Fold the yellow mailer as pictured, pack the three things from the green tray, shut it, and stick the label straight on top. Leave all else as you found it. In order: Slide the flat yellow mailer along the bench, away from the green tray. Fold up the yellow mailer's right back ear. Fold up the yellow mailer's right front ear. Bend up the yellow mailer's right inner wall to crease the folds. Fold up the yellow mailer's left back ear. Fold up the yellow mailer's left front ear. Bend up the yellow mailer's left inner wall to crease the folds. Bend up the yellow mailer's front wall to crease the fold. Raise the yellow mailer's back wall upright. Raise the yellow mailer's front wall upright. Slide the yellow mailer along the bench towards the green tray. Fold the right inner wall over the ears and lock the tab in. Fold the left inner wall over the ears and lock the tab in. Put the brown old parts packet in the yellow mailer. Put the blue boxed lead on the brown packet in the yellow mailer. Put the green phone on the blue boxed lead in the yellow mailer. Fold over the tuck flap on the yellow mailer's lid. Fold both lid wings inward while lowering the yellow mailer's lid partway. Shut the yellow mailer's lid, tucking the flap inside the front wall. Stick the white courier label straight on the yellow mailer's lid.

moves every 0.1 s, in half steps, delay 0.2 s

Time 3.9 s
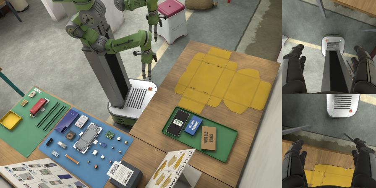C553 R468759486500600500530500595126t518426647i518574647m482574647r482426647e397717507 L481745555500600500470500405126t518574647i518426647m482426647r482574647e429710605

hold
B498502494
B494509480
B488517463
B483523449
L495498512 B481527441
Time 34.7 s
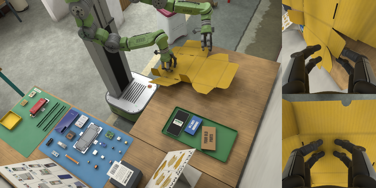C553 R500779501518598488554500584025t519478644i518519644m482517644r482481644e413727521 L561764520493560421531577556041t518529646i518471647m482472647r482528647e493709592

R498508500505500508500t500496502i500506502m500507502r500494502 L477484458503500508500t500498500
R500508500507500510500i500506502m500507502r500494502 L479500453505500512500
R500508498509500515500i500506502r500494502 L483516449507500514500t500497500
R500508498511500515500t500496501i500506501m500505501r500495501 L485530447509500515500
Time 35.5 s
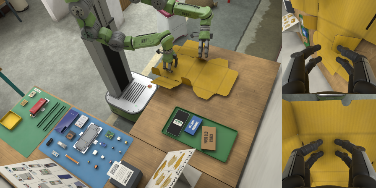C553 R501779501505600496554500584029t519477645i518522645m482525646r482476646e422722518 L552764503484565426521576562040t518527647i518471647m482472647r482528647e495704582

L491528489
R494508500t500497501i500503501m500502501 L492520493
Rr500498501e500500500 L496510496t500501500e500512498
L498498500e498510502
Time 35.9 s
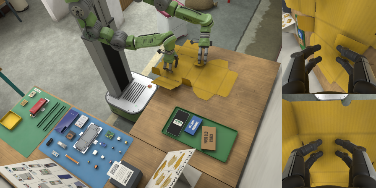C553 R501779500501600499554500584032t519476646i518524645m482525646r482475646e425721518 L550772498481567428518575564039t518526647i518471647m482472647r482528647e498704578

Re504512498 L501468510t500503501e493500510
Ri500503501 L509440523500500500500e495492516
Re502508498 L515436547500504500500t500502500
L515448573500508500500
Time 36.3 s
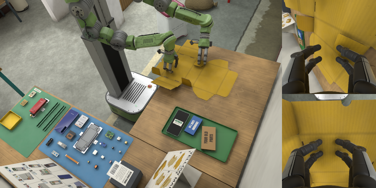C553 R501779500501600499554500584032t519476646i518524645m482525646r482475646e425721518 L550771499481567428518575564039t518527647i518471647m482472647r482528647e497705579

L498468586500514502500
L476484591500518502500
L452498585500520500500t500499500
L435508578500522500500
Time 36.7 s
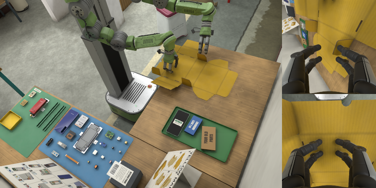C553 R501779500501600499554500584033t519475646i518524646m482525646r482475646e425722517 L553760513477567429521574563041t518529647i518471647m482472647r482528647e496704586

L429514574500524502500
L429514574500524502500
Re500504500 L431514574500522502500e460502527
L429516574500522502500
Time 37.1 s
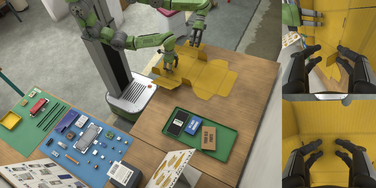C553 R501779500501600499554500584033t519475646i518524646m482525646r482475646e425722517 L540761531467567433531574559040t518528647i518471647m482472647r482528647e488708595

L429518572500524500500
L433524570500522500500
L442540560500518502500
L453556547500516502500
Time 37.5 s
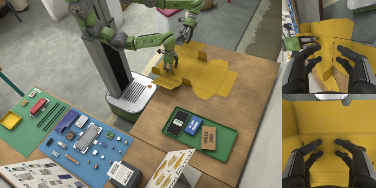C553 R501779500501600499554500584033t519475646i518524646m482525646r482475646e425722517 L525764547458567439540574554040t518528647i518471647m482472647r482528647e477709601

L464566530502512502500
L471566512502508500500
L471540486
L470510468
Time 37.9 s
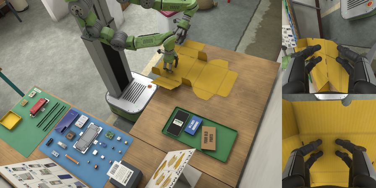C553 R501779500501600499554500584033t519475646i518524646m482525646r482475646e425722517 L515775558450567444545575549040t518528647i518471647m482472647r482528647e472713604

L480478475
L491456487
L493448490
L487450481
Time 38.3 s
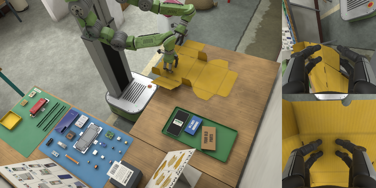C553 R501779500501600499554500584033t519475646i518524646m482525646r482475646e425722517 L510779554450567445546574549040t518528647i518471647m482472647r482528647e468716603

L482456473
L476462466
L473472460
L471482456r500497499
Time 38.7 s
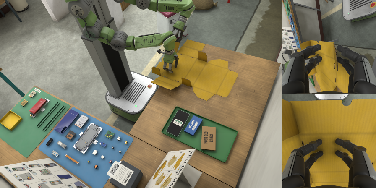C553 R501779500501600499554500584033t519475646i518524646m482525646r482475646e425722517 L507768551450567446546574549040t518528647i518471647m482472647r482530647e465711603

L471496456
L473506456r500496499
L474518462
L478528467
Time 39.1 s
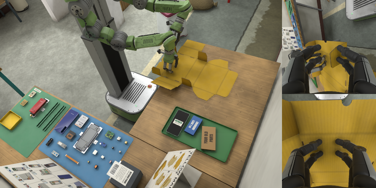C553 R501779500501600499554500584033t519475646i518524646m482525646r482475646e425722517 L501765541450567446546574549040t518528647i518471647m482472647r482529646e461711601

L482534475
L487534481
L491530487r500501500
L494522494
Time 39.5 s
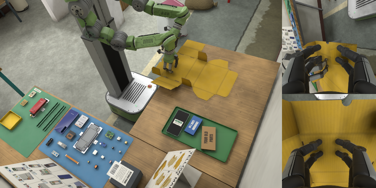C553 R501779500501600499554500584033t519475646i518524646m482525646r482475646e425722517 L497771534450567446546574549040t518528647i518471647m482472647r482526646e460715600

L496512498t500501500r500502501
hold
Lr500505502
Lr500506502
